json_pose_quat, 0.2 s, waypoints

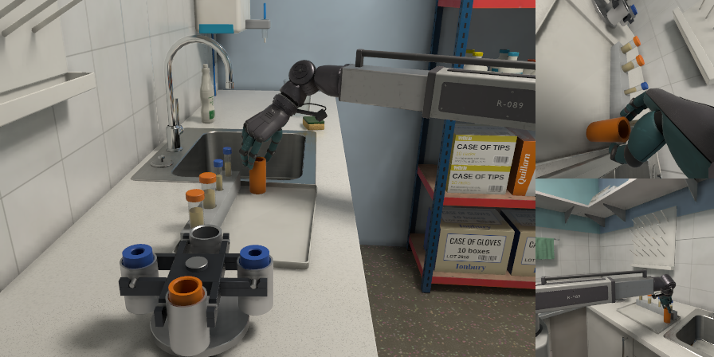R 738 -260 90, 25 -23 -94, 68 73 0, 50, tips 15 15 122, 23 80 123, 7 80 123, -9 32 79, -18 32 70. Base. Camera 691 819 465, 2 -93 -37, -100 -2 0
{"arm": {"position": [0.738, -0.260, 0.090], "rotation": [0.162, 0.361, 0.916, -0.062], "gripper": 0.050, "thumb": [0.015, 0.015, 0.122], "index": [0.023, 0.080, 0.123], "middle": [0.007, 0.080, 0.123], "ring": [-0.009, 0.032, 0.079], "little": [-0.018, 0.032, 0.070]}, "base": [0.000, 0.000, 0.000]}

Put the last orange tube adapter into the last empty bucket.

{"arm": {"position": [0.738, -0.260, 0.089], "rotation": [0.164, 0.360, 0.916, -0.059], "thumb": [0.016, 0.016, 0.122], "index": [0.023, 0.079, 0.123], "middle": [0.007, 0.079, 0.123], "ring": [-0.009, 0.031, 0.077], "little": [-0.018, 0.033, 0.070]}}
